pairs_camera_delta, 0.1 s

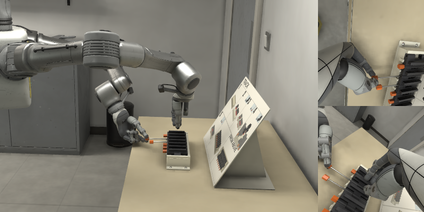R 68 65 1615, -3 95 30, -3 -30 95, 11, tips 16 37 134, 26 64 135, 7 64 136, -11 44 71. L -53 122 1651, 71 46 -53, 6 -80 -60, 0, tips 17 -38 134, 18 -59 135, 7 -48 68, -11 -46 60. Base. Camera 645, 2 -96 -30

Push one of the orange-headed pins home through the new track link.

R: position x=+0 y=+0 z=+0 grip=-1 thumb thumb_x=-1 thumb_y=+0 thumb_z=+0 index index_x=+0 index_y=-1 index_z=+0 middle middle_x=+0 middle_y=+0 middle_z=+0 ring ring_x=+0 ring_y=+0 ring_z=+0 | L: position x=+9 y=+0 z=+0 thumb thumb_x=-7 thumb_y=-32 thumb_z=-15 index index_x=+6 index_y=+31 index_z=-17 middle middle_x=+0 middle_y=+0 middle_z=+0 ring ring_x=+0 ring_y=+1 ring_z=+1 | base forward=+0 left=+0 turn_left=+0.0
